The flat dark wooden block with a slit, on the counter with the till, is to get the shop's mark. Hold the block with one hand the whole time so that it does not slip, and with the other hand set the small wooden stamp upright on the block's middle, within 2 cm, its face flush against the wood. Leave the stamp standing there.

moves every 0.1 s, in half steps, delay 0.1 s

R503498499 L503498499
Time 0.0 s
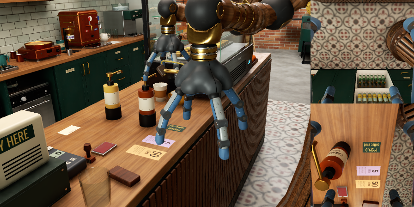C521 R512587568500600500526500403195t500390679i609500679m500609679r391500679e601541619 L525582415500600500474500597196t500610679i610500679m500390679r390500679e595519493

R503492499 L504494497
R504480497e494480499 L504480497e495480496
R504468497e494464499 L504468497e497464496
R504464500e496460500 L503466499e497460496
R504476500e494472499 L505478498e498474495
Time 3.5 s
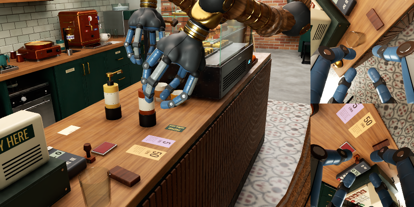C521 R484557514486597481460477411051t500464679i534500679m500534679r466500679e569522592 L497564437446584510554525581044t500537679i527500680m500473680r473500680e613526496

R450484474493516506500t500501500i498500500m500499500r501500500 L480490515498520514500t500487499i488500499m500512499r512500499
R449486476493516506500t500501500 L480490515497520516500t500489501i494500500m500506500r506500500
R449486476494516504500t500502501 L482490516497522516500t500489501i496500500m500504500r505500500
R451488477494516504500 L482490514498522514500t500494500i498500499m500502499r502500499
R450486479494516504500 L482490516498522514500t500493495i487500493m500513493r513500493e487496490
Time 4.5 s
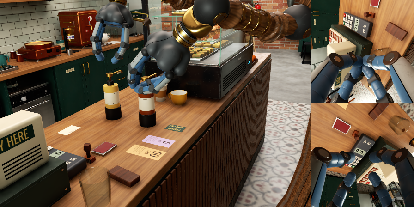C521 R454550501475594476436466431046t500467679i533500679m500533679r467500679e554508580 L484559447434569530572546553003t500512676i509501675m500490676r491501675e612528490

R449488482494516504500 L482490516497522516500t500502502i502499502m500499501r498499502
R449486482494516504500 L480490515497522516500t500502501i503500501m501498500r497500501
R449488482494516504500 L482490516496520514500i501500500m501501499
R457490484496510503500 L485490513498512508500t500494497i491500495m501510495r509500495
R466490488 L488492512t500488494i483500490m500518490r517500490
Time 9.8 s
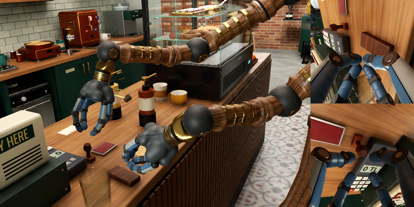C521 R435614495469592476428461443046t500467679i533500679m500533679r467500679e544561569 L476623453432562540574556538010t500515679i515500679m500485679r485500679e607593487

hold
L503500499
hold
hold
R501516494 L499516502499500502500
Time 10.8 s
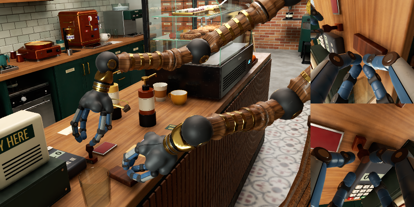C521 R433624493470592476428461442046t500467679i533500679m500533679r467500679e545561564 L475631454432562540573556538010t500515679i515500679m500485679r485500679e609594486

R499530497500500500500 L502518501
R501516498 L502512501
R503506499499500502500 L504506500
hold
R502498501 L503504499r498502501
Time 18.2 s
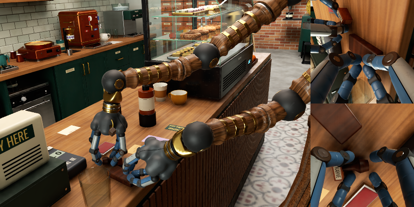C521 R449639484482598490417490555049t500465679i534500679m500534679r466500679e550563548 L475635454431561539572557539010t500515679i515500679m500485679r485500679e610595485

hold
Rt500506500i495500500m500495500r505500500
hold
Rt500506500i495500500m500495500r505500500
Rt500506500i495500500m500494500r505500500 Lr494504503
Rt500506500i495500500m500495500r505500500 Lt500505502r494504502
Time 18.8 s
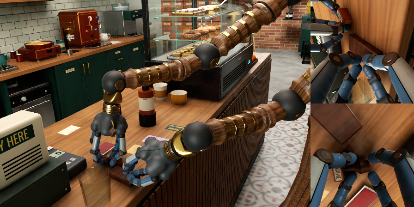C521 R449640484482598490417490555039t500471679i530500679m500530679r470500679e550563548 L475635454431561539572557539010t500515679i515500679m500485679r485500679e610595485

Rt500506500i495500500m500494500r505500500
Rt500506500i494500500m500494500r506500500
Rt500501499i499500499m500499499r506500499 Lr494505503
Rt500504498i496500498m500495497r503500498
Rt500507496i491500495m500489494r508500495
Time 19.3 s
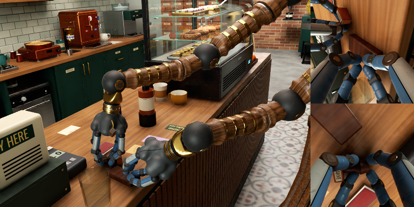C521 R449639484482598490417490555030t500476680i526500680m500526680r476500680e550563548 L475635454431561539572557539010t500515678i515500679m500485679r485500678e610595485

Rt500510495i487500494m500487494r510500494
Rt500509496 L504506500
hold
Ri489501495
Lt500504503
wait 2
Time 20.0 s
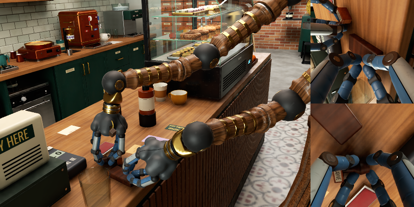C521 R449640484482598490417490555028t500478679i525500679m500525679r477501678e550563548 L475635454431561539572557539010t500515679i515500679m500485679r485500679e610595485

R505490503500496500500
R511482505500490500500
R523476513500480500500 Lt500505502
R532474517500468500500i488500495m501487494r511499495 Lr495505503
R536478522501464498500t500510495i487500493m501485493r512499494
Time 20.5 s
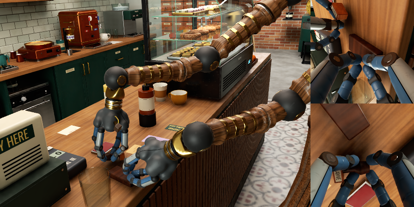C521 R452636486482598488411490545028t500478679i525500679m500525679r477501678e551567552 L475635454431561539572557539010t500514679i515500679m500485679r485500679e610595485

R538484522501464498500t500511495i485500493m501484493r513499494e506522538
R541492521501464498500t500511494i485501492m501483492r514499493
R542496524499464497500
R541500521499464497500
R540504523501464498500 Lt500504501r495505502
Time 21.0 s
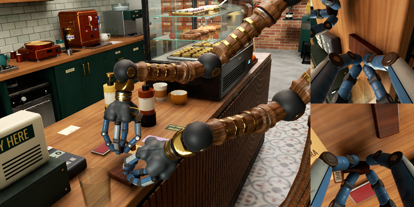C521 R463633492488598483401490513027t500478679i524500679m500525679r477501678e556577563 L475634453431561539572557539010t500515679i515500679m500485679r485500679e610596485

R541506521501462498500
R539512521501464498500
R531518519501468498500 Lr494505502
R526520515500472500500
R517518510500482500500
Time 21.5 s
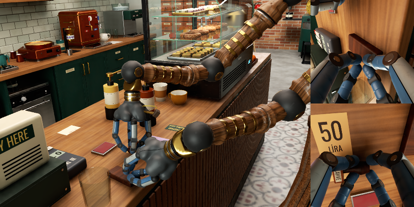C521 R473637498494598480403489478027t500478679i524500679m500525679r477501678e562584572 L475635453431561539572557539010t500515678i515500679m500485679r485500679e610595485

R514516504t500508496i489501495m501487494r511499495
R506508501t500503498i496500498m500496498r504500498
Rt500499500i501500500m500501500r499500500
Rt500499500i501500500r499500500
Rt500498500i502500500m500502500r498500500
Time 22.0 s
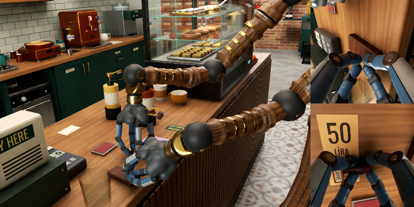C521 R474639498495598480404490475030t500476679i526500679m500526680r476501679e563585572 L475635453431561539572557539010t500515678i515500679m500485679r485500679e610595485

Rt500498500i502500500m500502500r498500500
Rt500494499i506500499m500505499r494500499 Lt500503503
Rt500493500i506500500m500506500r493500500
Rm500504500
hold
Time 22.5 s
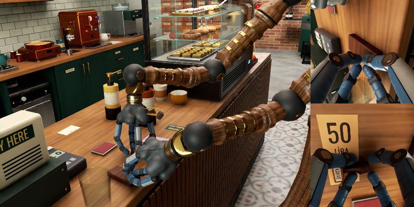C521 R474639498495598480404490475042t500469679i531500679m500531679r470501678e563585572 L475635454431561539572557539009t500514679i515500679m500485679r485500679e610595485

R502498501501500498500t500499500r499499500
R501498498509500495500
R500498496519500493500
R502498492527498490500 Lt500504502
R501498494532498489500 Lt500505502
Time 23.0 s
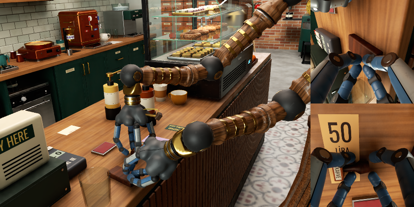C521 R474639498499599489403496474045t500468679i532500679m500532679r468500679e559582569 L475635454431561539572557539009t500514679i515500679m500485679r485500679e610595485

R501498494532500489500 Lt500505501r494506503
R501498494529500490500
R500498496526500492500
R502498496519500493500
R503498499511500496500 L504506502
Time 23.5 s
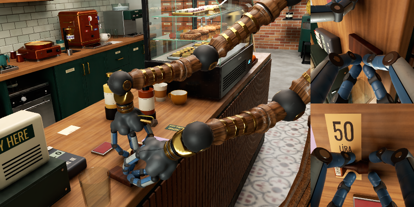C521 R474640497510598516404514475045t500468679i532500679m500532679r468500679e549564550 L475635453431561539572557539010t500515679i515500679m500485679r486500679e610596485

Lr494505503
hold
Rt500503500i497500500m500497500r502500500 Lt500503502
Rt500505500i495500500m500494500r504500500
Rt500505500r504500500
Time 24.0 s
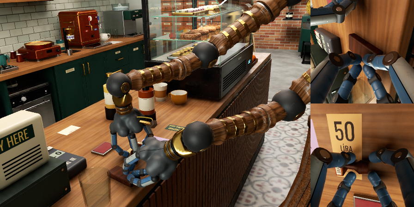C521 R474640497511598518404515475042t500469679i531500679m500531679r468500679e549562549 L475635453431561539572557539010t500515679i515500679m500485679r486500679e610596485

Rt500505500i495500500m500494500r505500500
Rt500505500i495500500m500494500r505500500 Lr494504503
Rt500505500i495500500m500494499r505500500
Rt500501500i499500500m500498499r505500500
Rr505500500
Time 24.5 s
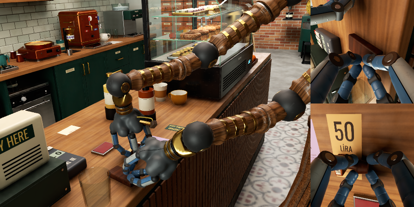C521 R474640497511598518404515475030t500475680i526500680m499524680r475500679e549562549 L475635453431561539572557539010t500515679i515500679m500485679r486500679e610596485

Rt500504498i496500498m501495498r502500499
Rt500508497i490501496m501490496r506500497 Lr493504503
Rt500510496i486501494m500486494r509500494 Lr493504502
Rr510500495
Rm501487494
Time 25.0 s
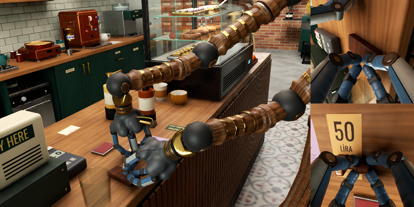C521 R474640497511598518404515475027t500477679i525500679m499524679r477500678e549562549 L475635454431561539572557539010t500514679i515500679m500485679r485500679e610596485

hold
hold
R503488499
R503480499497498501500
R503472499489496504500
R503466499477496507500e501528549
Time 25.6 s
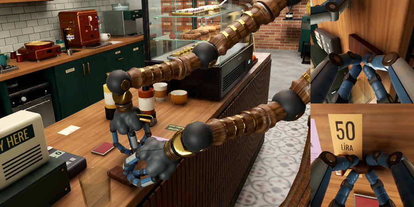C521 R474637497510598516404514474027t500477679i525500679m499524679r477500679e549563550 L475635454431561539572557539010t500514679i515500679m500485679r485500678e610595485

R500462500470494508500 Lr493504504
R501464498467492509500t500510495i486500493m501485493r512499494
R501466494464492510500t500511494i485500492m501484492r513499493
R499466493464492510500i484500492m501483492r514499493 L502508501
R497468492464492510500
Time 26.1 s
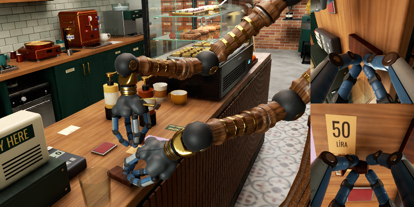C521 R473626495499599484406494466027t500477679i524500679m499523679r477500678e555577568 L475635454431561539572557539010t500515679i515500679m500485679r485500679e610595485

R495472487464492510500
R494474484464492510500
R493476481464492510500 L503506499
R491480478464492510500
R490484475464492512500
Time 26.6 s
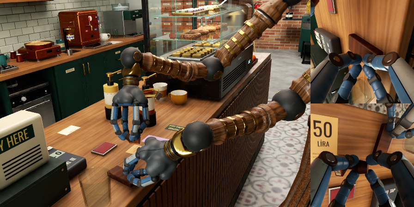C521 R471620490493589456410475464027t500477679i524499679m499523679r477500678e561583574 L475635454431561539572557539010t500515679i515500679m500485679r485500679e610595485

R490490473464492512500
R490496471464492512500 L504506502
R488498470464492510500
R490502469464494510500
R492504470464494512500
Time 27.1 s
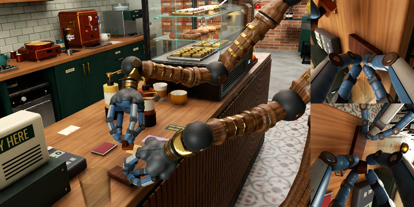C521 R467617481490569429416456469027t500477679i524499679m499523679r477500678e567589576 L475635454431561539572557539010t500514679i515500679m500485679r485500679e610595485

R495508469464492512500
R496510467464492512500
R496512467464492512500
R500516467464492512500i484501492m502484491
R502516468464494510500
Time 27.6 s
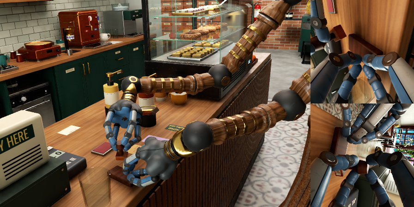C521 R465619471491537408425437482027t500477679i524499679m499523679r477500678e570592572 L475635454431561539572557539010t500514679i515500679m500485679r485500679e610595485

R505516471472496509500
R506514474479496508500
R508512479
R506508487496500500500
R505502494
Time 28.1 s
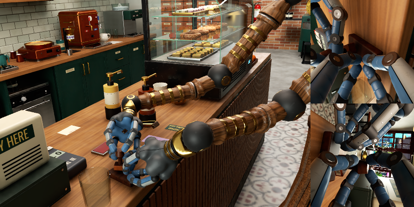C521 R465623465492521403428431491027t500477679i524499679m499523679r477500678e569590567 L475635454431561539572557539010t500514679i515500679m500485679r485500679e610595485

hold
R503498499502500501500t500508497i489501495m502488495r509498496
hold
R502500501 Lr492505503
R503504499501500498500t500509496
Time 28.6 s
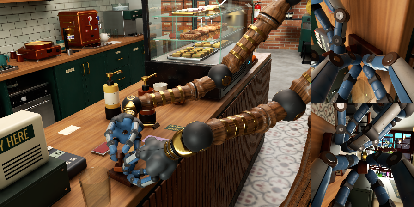C521 R465623465492521403428431491027t500476680i525499679m499523679r477500679e569590567 L475635454431561539572557539010t500514679i515500679m500485679r485500679e610595485

R504508497501500494500
R502508496501500494500
R502508496502500496500
R504506497
R504504500
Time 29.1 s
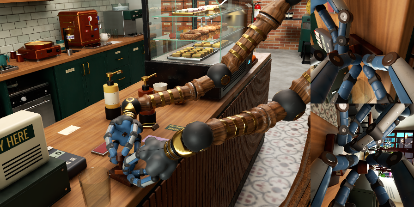C521 R465625464493522403426434490027t500477680i525500679m499523680r477500679e568589566 L475635454431561539572557539010t500514679i515500679m500485679r485500679e610595485

Ri487501494m502487493r510498494
Rt500510495i486500493m502485492r512498494
Rt500511494i484500492m502483491r513498493
Rr513498493
R503498499
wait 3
Rt500509495i486500493m502486493r511498494
Rt500504498i494500497m501494497r505499498
Rt500499500i501500500m500501500r499500500
Rt500499500i501500500r499500500 Lr492505504
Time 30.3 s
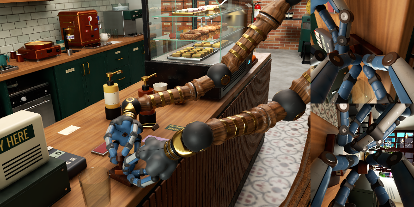C521 R465625464493522403426434490027t500476679i525500679m499524679r477500678e568589566 L475635454431561539572557539010t500514679i515500679m500485679r485500679e610595485

Rt500498500i502500500m500502500r498500500
Rt500498500i502500500m500502500r498500500
Rt500495500i504500500m500505500r495500500
Rt500495499i505500499m500506499r494500500
Ri503500499m500504499r496500500
Rt500498500
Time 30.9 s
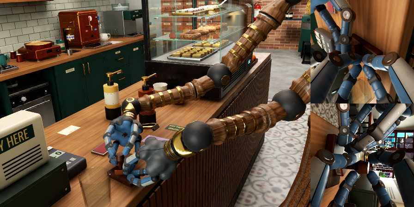C521 R465625464493522403426434490039t500471679i530500679m499529679r472500678e568589566 L475635454431561539572557539010t500515679i515500679m500485679r485500679e610595485

R502498501m501500500
R503496508r499500500
R505496518
R506488529503502499500
R505478540508506497500t500499500i502500501m500502500r498500501
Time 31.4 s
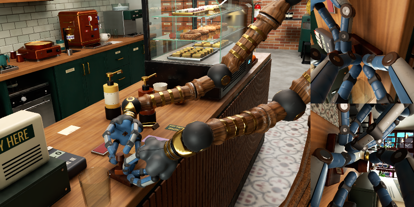C521 R466625466493523403426434490042t500469679i531500679m500531679r470500678e569590567 L475635454431561539572557539010t500515679i515500679m500485679r485500679e610595485

R504462537514510498500t500493500i507500501m500508500r492500501 L513494495
R506450529520512496500t500490500i510500500m500510500r490500500 L523476489t500504502i502500500m500498500r491505504
R508438517522514495500t500492500r492500500 L536448480t500508500i507500500m500493500r486504502
R506434510521516497500 L547424476t500510499i513500500m500487500r487499499
R506434507521516497500i502500500 L550416473r494496497e496496500
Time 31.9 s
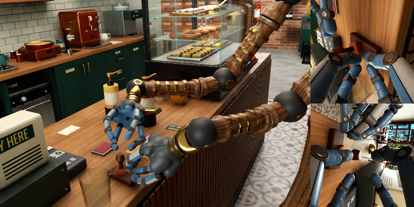C521 R466615475484537408422438489059t500460679i539500679m500539679r461500679e576597574 L479629451431561539573557539016t500519680i516500679m500484679r477505682e612597485

R503434508522516495500 L549414472t500505499r499496497e489492499
R503444508520512496500 L542424478e486492498
R502460505514508498500 L533442482
R502478501507504499500 L519466489
R503490499503502499500 L509486495
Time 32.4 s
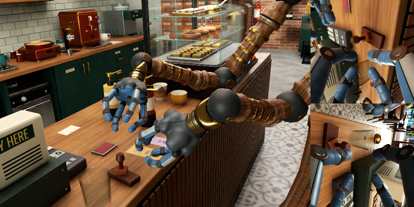C521 R466601477474553419419443488062t500459679i541500679m500541679r460500679e575596575 L490609445431561538572557539036t500528679i527500679m500473679r472501679e612597486

hold
hold
hold
hold
L502498501
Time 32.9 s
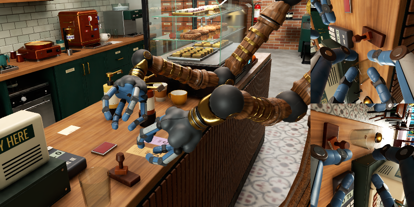C521 R466600477474554420418444488062t500459679i541500679m500541679r460500679e575596575 L491607444431561539573557539036t500528679i528500679m500472679r472501679e612597485

hold
hold
L503498499
hold
hold
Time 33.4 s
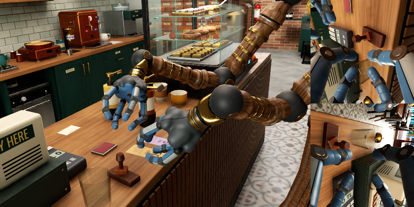C521 R466600477474554420418444488062t500459679i541500679m500541679r460500679e575596575 L491607444431561539573557539036t500528679i528500679m500472679r472501679e611597485

done
